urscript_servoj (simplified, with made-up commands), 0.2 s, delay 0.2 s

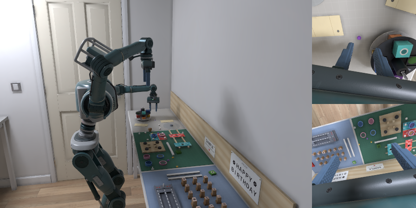R joints -9 140 45 95 -36 106 -142, 332 -252 1313, 0 0 -100, 0 100 0, 110. L joints 57 62 -52 74 73 -94 80, 487 484 911, 0 1 -100, -96 27 1, 43. Torso joints 408. Base. Camera 164 -1532 1551, 16 95 -27, 99 -17 0
right: servoj([-0.1538, 2.4384, 0.7872, 1.6615, -0.6214, 1.8485, -2.4722])
right: rq_move(0)
left: servoj([0.9871, 1.0901, -0.9031, 1.2973, 1.2766, -1.6349, 1.4030])
left: rq_move(155)
set_torso([0.408])
set_base([0.000, 0.000, 0.0000])

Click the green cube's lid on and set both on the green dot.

left: servoj([1.0063, 0.8976, -0.9417, 1.3651, 1.2011, -1.6622, 1.4537])
